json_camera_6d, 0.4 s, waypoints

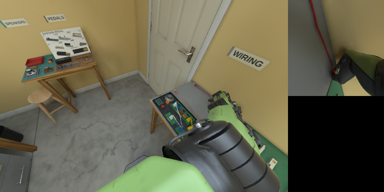R 670 155 717, 30 95 8, 92 -32 25, 1, tips 15 36 124, 15 61 126, 6 44 72, -10 40 64. Base. Head -29 52. Camera 670, 0 -62 -78
{"arm": {"position": [0.670, 0.155, 0.717], "rotation": [-0.263, -0.001, 0.965, 0.915, -0.316, 0.250], "gripper": 0.001, "thumb": [0.015, 0.036, 0.124], "index": [0.015, 0.061, 0.126], "middle": [0.006, 0.044, 0.072], "ring": [-0.010, 0.040, 0.064]}, "base": [0.000, 0.000, 0.000], "head": [-0.500, 0.899]}

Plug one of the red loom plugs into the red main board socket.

{"arm": {"position": [0.670, 0.145, 0.706], "rotation": [-0.247, 0.022, 0.969, 0.926, -0.288, 0.242], "gripper": 0.000, "thumb": [0.017, 0.053, 0.118], "index": [0.019, 0.041, 0.119], "middle": [0.006, 0.044, 0.067], "ring": [-0.010, 0.041, 0.059]}, "base": [0.000, 0.000, 0.000], "head": [-0.499, 0.899]}
